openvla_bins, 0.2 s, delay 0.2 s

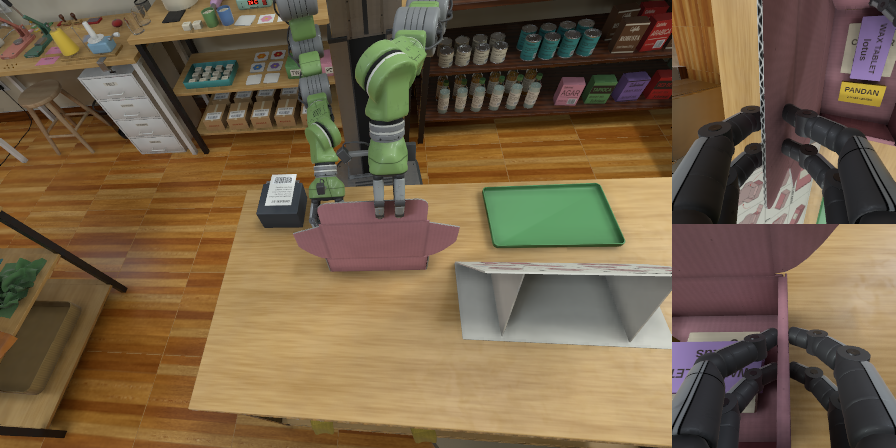R -16 25 919, 7 99 14, -99 5 14, 3, tips 18 -10 146, 18 9 146, -18 9 146, -18 -10 146. L 104 -27 685, 11 83 54, 9 -55 83, 0, tips 18 4 145, 18 -8 146, -18 -9 145, -18 4 145. Base. Camera 829, -14 -54 -83

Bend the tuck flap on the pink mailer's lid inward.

128 128 128 128 128 128 0 128 128 128 128 128 128 128 128 128 128 128 128 128 123 132 98 129 132 0 128 128 128 128 128 128 128 128 128 128 128 128 128 128 128
